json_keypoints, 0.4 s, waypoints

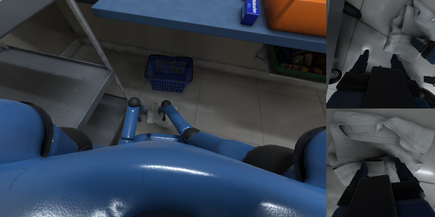R 481 31 43, 13 7 -99, 16 -99 -5, 80. L 409 211 162, 9 1 -100, 13 -99 0, 66. Base. Head 5 65. Camera 91 5 976, 42 4 -91, 9 -100 0
{"right": {"points": [465.6, 22.4, 162.1, 473.1, 80.1, 45.9, 489.4, -18.2, 41.0]}, "left": {"points": [398.1, 209.3, 281.1, 414.4, 168.5, 161.6, 402.9, 253.3, 161.7]}, "base": [0.0, 0.0, 0.000], "head": [0.086, 1.133]}

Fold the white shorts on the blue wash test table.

{"right": {"points": [462.5, 22.6, 156.3, 468.5, 79.7, 39.7, 486.0, -18.4, 35.2]}, "left": {"points": [397.9, 209.3, 281.2, 414.2, 168.5, 161.6, 402.7, 253.3, 161.8]}, "base": [0.8, 0.6, 0.000], "head": [0.082, 1.122]}
